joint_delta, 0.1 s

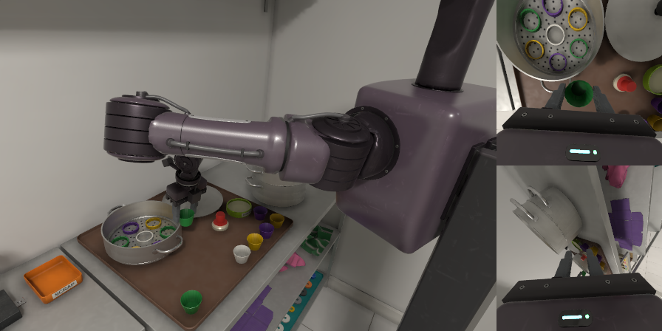R joints -48 34 35 125 -55 6 154, 359 -280 151, 62 58 -53, -71 12 -70, 28. L joints 99 59 -118 103 -64 -8 -33, 492 311 136, 16 4 -99, 26 -97 0, 52. Torso joints 847. Base. Camera -195 572 676, 73 -51 -45, -55 -83 6

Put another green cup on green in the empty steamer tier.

R499500505504498501505500 L498479490374499540566494 T497 B500500500
